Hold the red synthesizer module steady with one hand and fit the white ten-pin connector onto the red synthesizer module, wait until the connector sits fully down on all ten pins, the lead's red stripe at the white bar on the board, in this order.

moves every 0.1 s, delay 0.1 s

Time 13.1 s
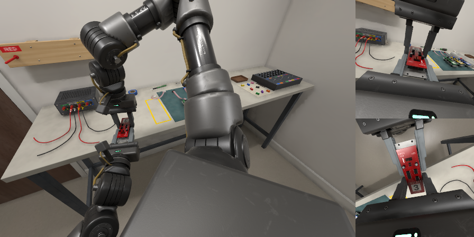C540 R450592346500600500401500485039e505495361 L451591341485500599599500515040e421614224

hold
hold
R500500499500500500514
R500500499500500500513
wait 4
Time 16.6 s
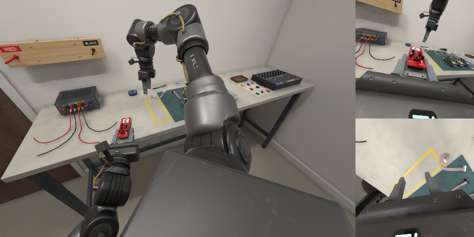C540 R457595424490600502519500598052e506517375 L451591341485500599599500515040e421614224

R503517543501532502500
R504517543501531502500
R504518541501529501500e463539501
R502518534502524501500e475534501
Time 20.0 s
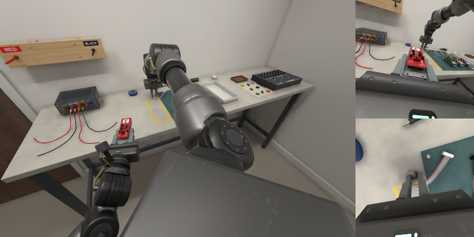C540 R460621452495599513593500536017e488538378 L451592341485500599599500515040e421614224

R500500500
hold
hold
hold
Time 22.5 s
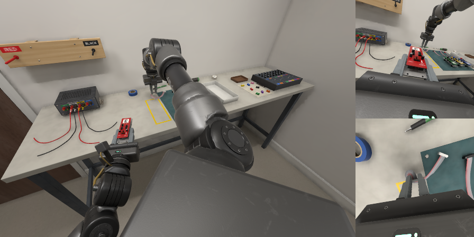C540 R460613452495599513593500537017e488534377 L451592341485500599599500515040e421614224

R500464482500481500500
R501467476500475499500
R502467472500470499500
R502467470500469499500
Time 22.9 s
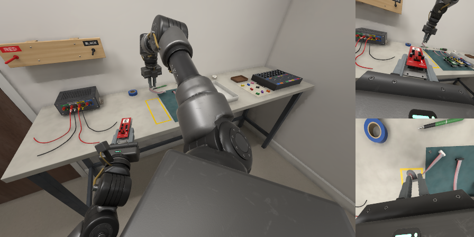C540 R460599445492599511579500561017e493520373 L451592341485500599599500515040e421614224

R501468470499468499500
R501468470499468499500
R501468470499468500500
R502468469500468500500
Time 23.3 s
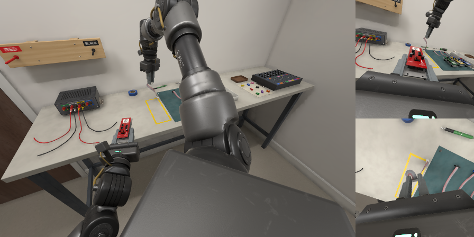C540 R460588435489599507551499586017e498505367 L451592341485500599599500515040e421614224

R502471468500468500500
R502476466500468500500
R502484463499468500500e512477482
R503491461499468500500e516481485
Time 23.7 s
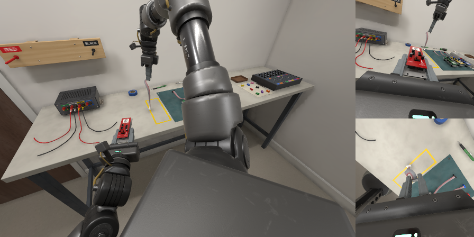C540 R461577423486599502509499600017e503493359 L451592341485500599599500515040e421614224

R503496458500469500500e519485488
R503499457500469499500e521488490
R503499456500468499500e521491492
R503499456500467499500e521493494
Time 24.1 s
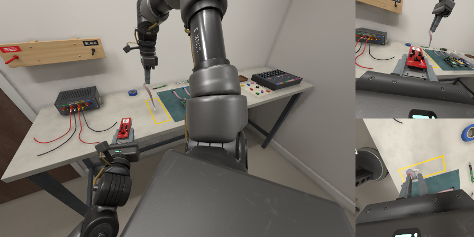C540 R462574405487599496462499593017e511486353 L451592341485500599599500515040e421614224

R503500457500468500500e522495496
R504500456499468500500e522498498
R504500456499468500500e521501501
R504500457500468500500e519504503
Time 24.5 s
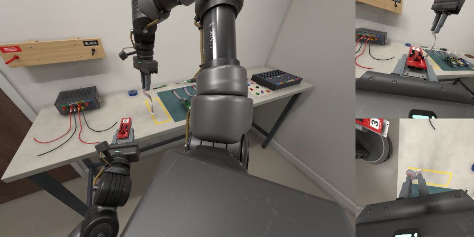C540 R464574388490599491426499567017e519484351 L451592341485500599599500515040e421614224

R503500456500468500500e518506506
R504500457500469499500e516509509
R504499457500469499500e513511511
R504500457499468500500e510513512
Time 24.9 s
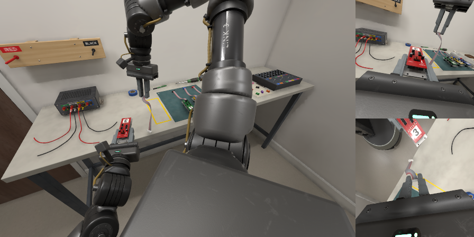C540 R465575371495599488405499530017e527486353 L451592341485500599599500515040e421614224

R504500457499470500500e506511510
R503502456499474500500
R502504456500482500500
R501507454500488500500
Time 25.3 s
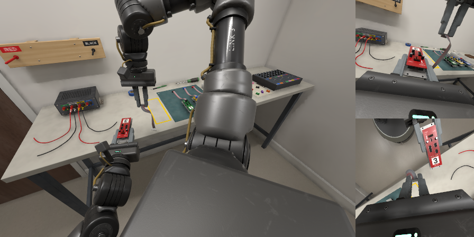C540 R467575354500599487400499492017e530490357 L451592341485500599599500515040e421614224

R501509455
R500509458
R499507467
R499505477
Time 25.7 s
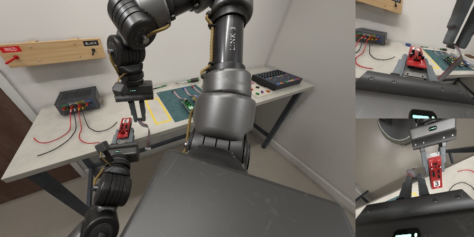C540 R467578337501599488401499484017e529488355 L451592341485500599599500515040e421614224

R500503488
R500501495499500500500
hold
hold
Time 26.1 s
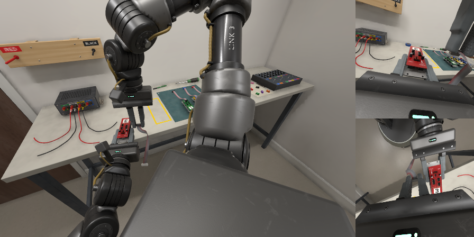C540 R467579333501599487401499485017e527488355 L451592341485500599599500515040e421614224

hold
hold
R500500500
hold
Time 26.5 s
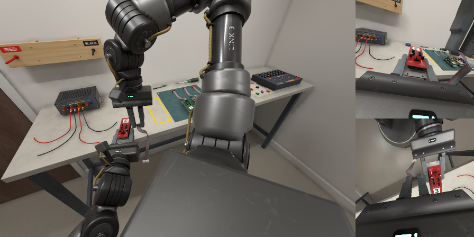C540 R467579333501599487401499485017e527488355 L451592341485500599599500515040e421614224

hold
hold
hold
hold
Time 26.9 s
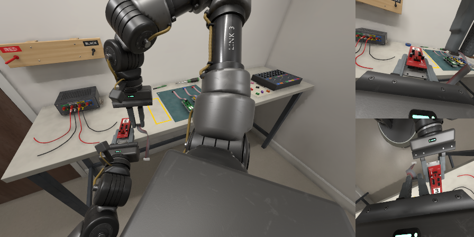C540 R467579333501599487401499485017e527488355 L451592341485500599599500515040e421614224

hold
hold
hold
hold
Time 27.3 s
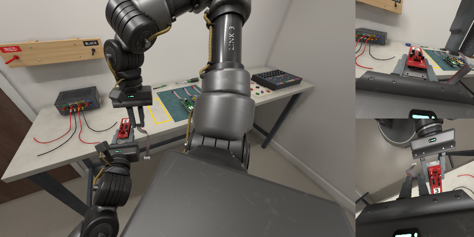C540 R467579333501599487401499485017e527488355 L451592341485500599599500515040e421614224

hold
hold
hold
hold
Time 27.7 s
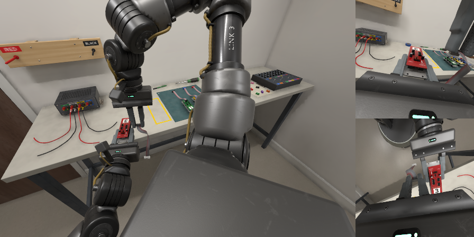C540 R467579333501599487401499485017e527488355 L451592341485500599599500515040e421614224

hold
R495500499e495502503
R490501499e488504505
R481502498e479506507
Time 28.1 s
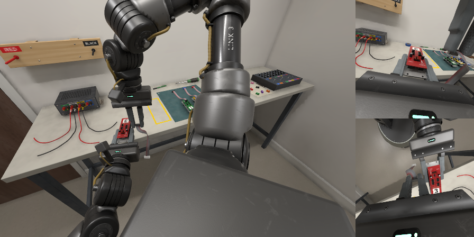C540 R466579333501599487401499485017e526488356 L451592341485500599599500515040e421614224

R475503498e473507508
R472503497e470507507
R474504498e472505504
R480505499e478505503
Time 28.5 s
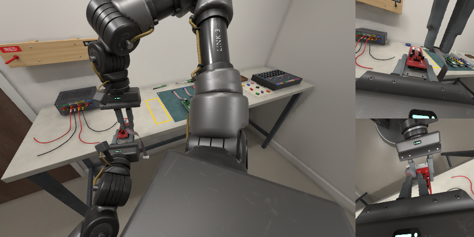C540 R457581332501599487401499485017e517490358 L451592341485500599599500515040e421614224

R487506499e485507504
R494505500e492508506
R498504501e497508507
hold
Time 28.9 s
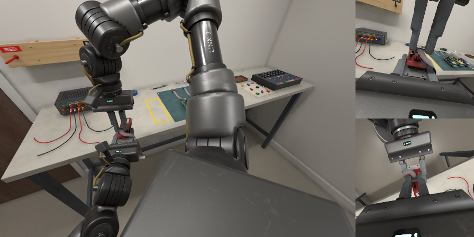C540 R452583332501599487401499485017e510493360 L451592341485500599599500515040e421614224

hold
hold
hold
hold
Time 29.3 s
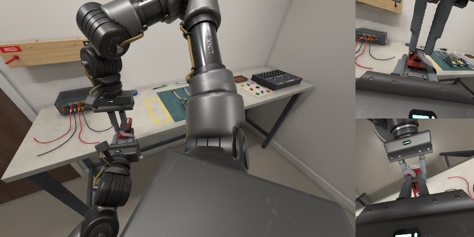C540 R452583332501599487401499485017e510494361 L451592341485500599599500515040e421614224

hold
hold
hold
hold
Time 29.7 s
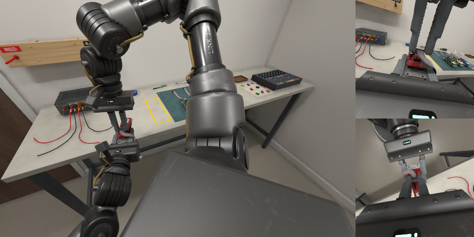C540 R452583332501599487401499485017e510494361 L451592341485500599599500515040e421614224

hold
hold
hold
hold
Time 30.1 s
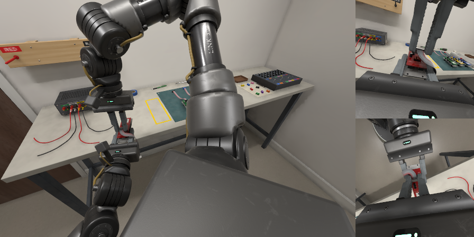C540 R452583332501599487401499485017e510494361 L451592341485500599599500515040e421614224

R500501498
R500501498499500500500
R500502498
R500503499
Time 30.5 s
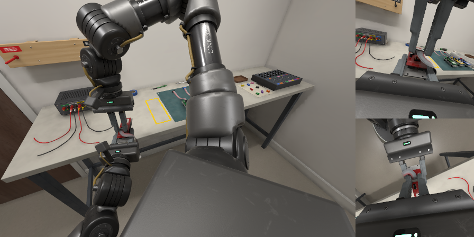C540 R452583332501599486401499485017e510494361 L451592341485500599599500515040e421614224

R500504499
R500504500
R500504500
R500505500
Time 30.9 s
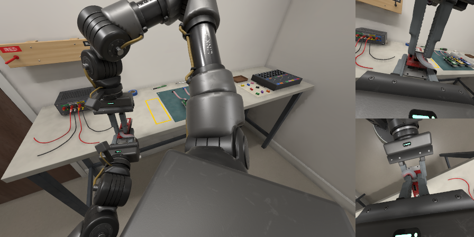C540 R452584331501599486401498484017e509494361 L451592341485500599599500515040e421614224

R500505500
R500505500
hold
hold
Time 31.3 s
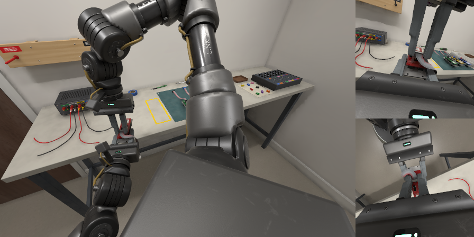C540 R452585331501599486401498484017e509495362 L450592341485500599599500515040e421614224

hold
R500505501
R500506501
R500507501
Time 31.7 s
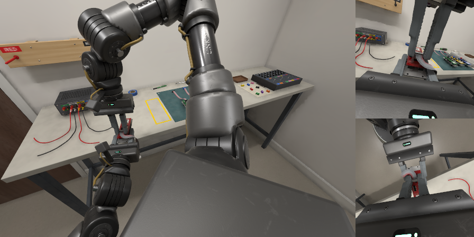C540 R452585331501599486401498484017e509495362 L450592341485500599599500515040e421614224

R500507500
hold
hold
hold
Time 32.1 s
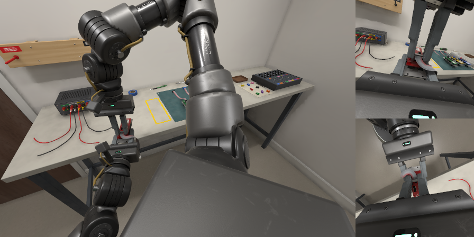C540 R452586331501599486401499484017e508495362 L450592341485500599599500515040e421614224

hold
hold
R500501501
R500498501
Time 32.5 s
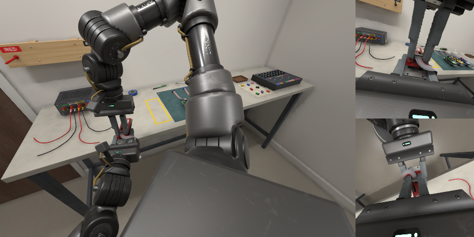C540 R452586331501599486401499484017e508495362 L450592341485500599599500515040e421614224

R500496501
R500496500
R500497500
hold
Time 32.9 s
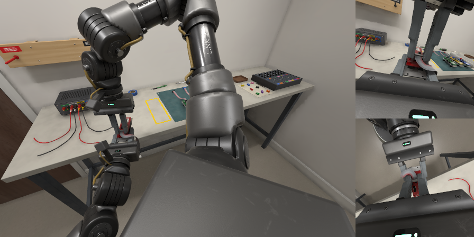C540 R452585331501599486401499484017e509495361 L451591341485500599599500515040e421614224

hold
R500500501500501500540
R500502501500501500540
R499502500500500500540
R500500500500500500529
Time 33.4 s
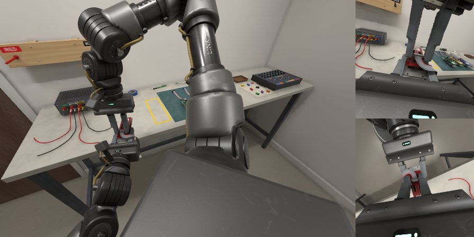C540 R452585332501599486401499485022e509495362 L451591341485500599599500515040e421614224

R500496499
R500493501501500500500
R499492507503500500500
R498493516505500500500
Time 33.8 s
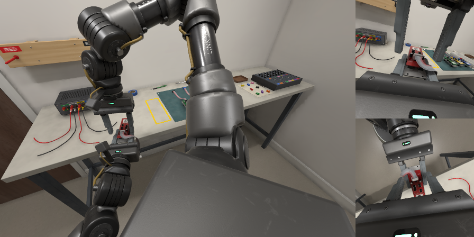C540 R452584332501599486401499485059e509494361 L451592341485500599599500515040e421614224

R496497525507500501500
R495502530509500501500
R496508527508500501500
R497513520506500500500
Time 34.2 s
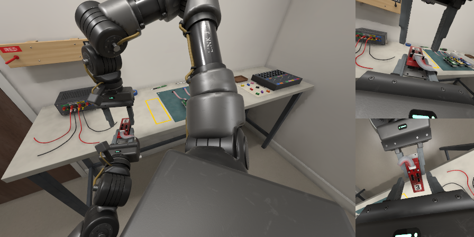C540 R451583339500600493401499485059e509492360 L451592341485500599599500515040e421614224

R499517510
R499519503502500500500
R500518500
R500514499
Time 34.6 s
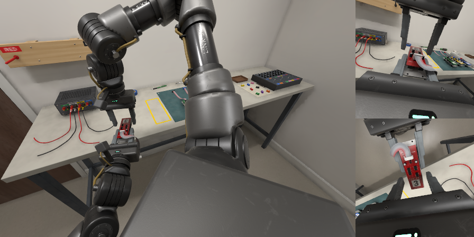C540 R450589346500600500401500485059e506494361 L451592341485500599599500515040e421614224

R500508499
hold
hold
hold
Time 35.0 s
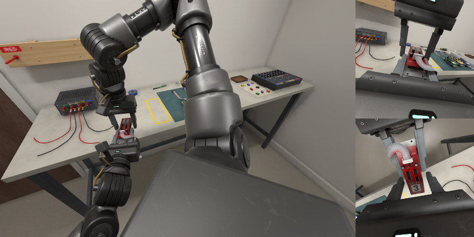C540 R450593345500600500401500485059e504496362 L451592341485500599599500515040e421614224

R500499500500500500460
R500499500500500500460
R500500500500500500460
R500500500500500500460
R500500500500500500460
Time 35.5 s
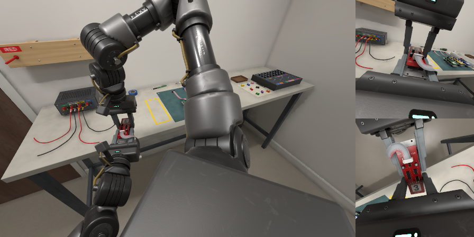C540 R450593346500600500401500485040e504496362 L451592341485500599599500515040e421614224

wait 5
L500499500500500500523
hold
hold
R500500499 L500500499
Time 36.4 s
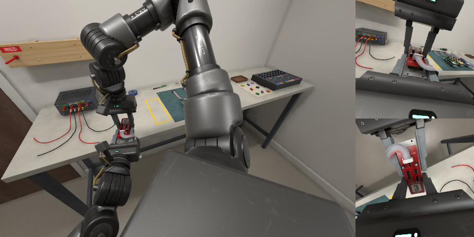C540 R450593346500600500401500485039e504496362 L451592341485500599599500515050e421614224

hold
hold
hold
hold
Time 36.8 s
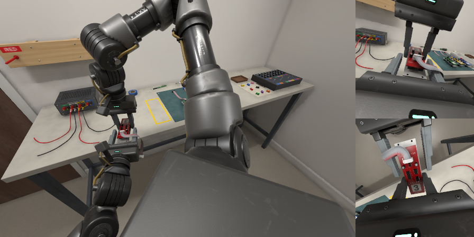C540 R450593346500600500401500485039e504496362 L451592341485500599599500515063e421614224

L501500497
L501500491
L503500481
L505500470
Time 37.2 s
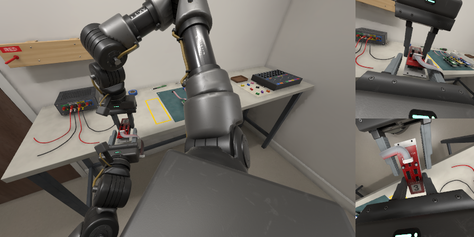C540 R450593345500600500401500485039e504496362 L451592339485500599599500515063e420614223

L506500462
L506500459
R501499501500503500500 L505499464
R502498504500507500500e505504504 L504500473
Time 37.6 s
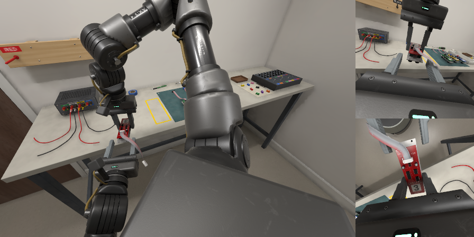C540 R450593345500600500401500485039e504496362 L453592326485500599599500515063e418618217

R504496508500513500500 L503500484
R507495512500521500500
R509493516500527500500
R509492517500530500500
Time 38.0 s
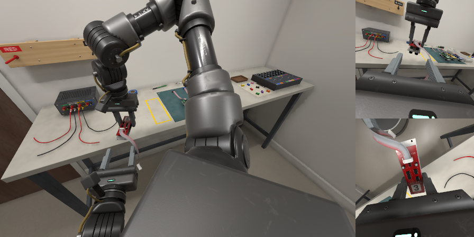C540 R451592348500600500400500502039e507497363 L454592319485500599599500515063e419621213

R509492518500532500500
R510492518501533499500
R510492518501533499500
R510492518500532500500
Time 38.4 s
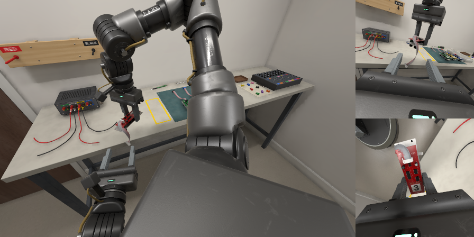C540 R455589355500600500410500543039e513498365 L454591319485500599599500515063e419621213

R509491518500532500500
R510492518500532500500
R510492518501532499500
R510492518501532499500e510497498
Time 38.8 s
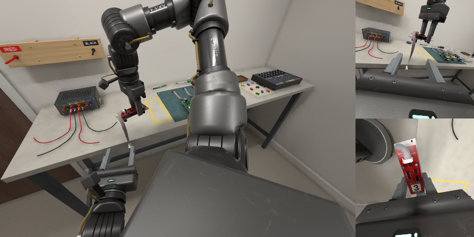C540 R459586363500600500437500578039e519499366 L454591319485500599599500515063e419621213

R510493519500532500500e510496497
R510495518500532500500
R510497519500532500500e508498498
R510498519500532500500e506497497
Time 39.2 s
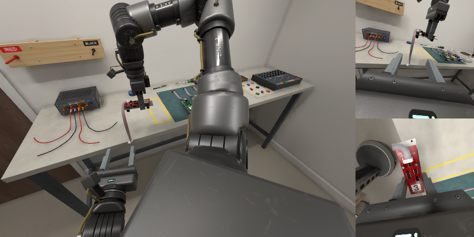C540 R463583370501600500476500597039e523499365 L454592319485500599599500515063e419622213

R510499519500532500500
R510499519500532500500
R510500519500532499500e505501500
R510500520500532499500e503497497
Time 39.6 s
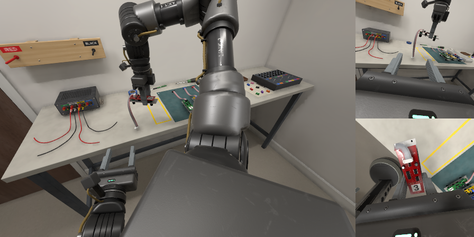C540 R466583377501600499515501599039e526499365 L454592319485500599599500515063e419622213

R510499519501532499500e504498498
R510499519501532500500
R511500519500532500500e505502501
R511501520500532500500e504499499
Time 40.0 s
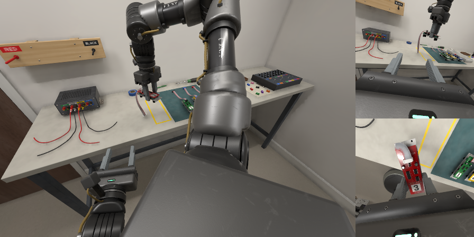C540 R470583384502600499556500583039e527499365 L454591319485500599599500515063e419621213

R513504519500528500500e505502501
R517510517501522500500
R522519517500514500500
R526528517500507500500
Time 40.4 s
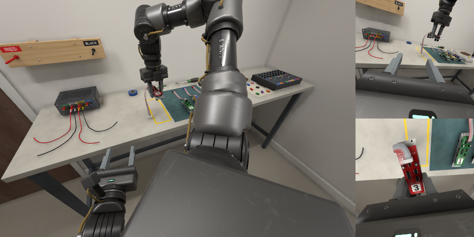C540 R476585393501600498586500551039e530500366 L454592319485500599599500515063e419621213

R528533516
R529535515
R529533514
R528532513
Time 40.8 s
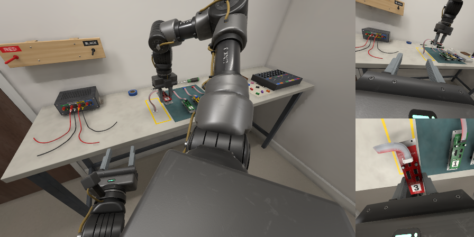C540 R486597399500600498589501546039e538510370 L454592319485500599599500515063e419621213

R525529513
R523525512
R521522510
R519521509
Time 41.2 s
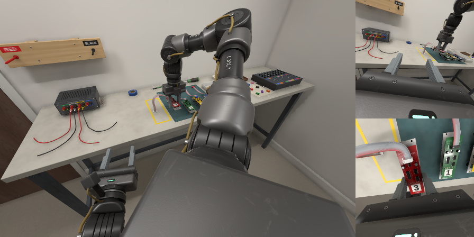C540 R497609404500600498589501546039e545518373 L454592319485500599599500515063e419621213

R515519507
R511516505
R506513503
R502509502
